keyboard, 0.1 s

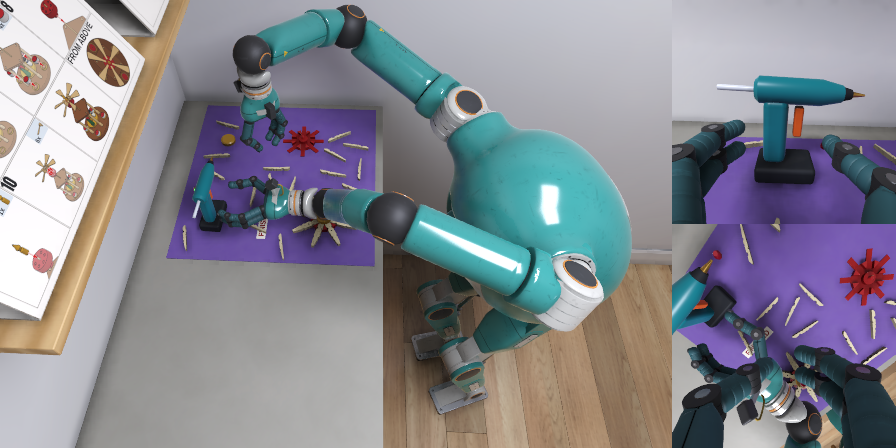R -169 864 826, -1 100 -1, 73 1 69, 20, tips 0 -19 145, 12 18 147, -12 18 146. L -260 977 745, -99 8 11, 11 -1 99, 74, tips 0 46 145, 12 -45 147, -12 -45 147. Base. Camera 1067, -1 82 57, 100 1 0

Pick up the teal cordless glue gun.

R> x1 L> a10 f2
